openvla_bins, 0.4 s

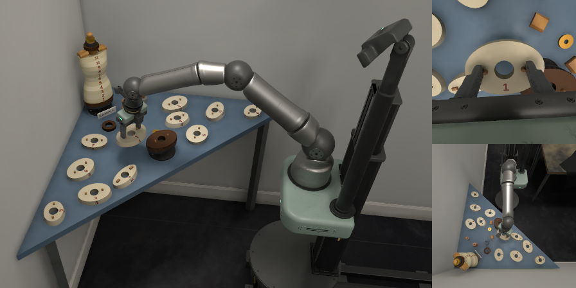R -323 -52 1812, -19 63 75, 64 -50 58, 66. Base. Camera 1364, 6 -72 -69

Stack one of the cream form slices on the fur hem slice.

194 116 140 127 149 147 140 128 128 128
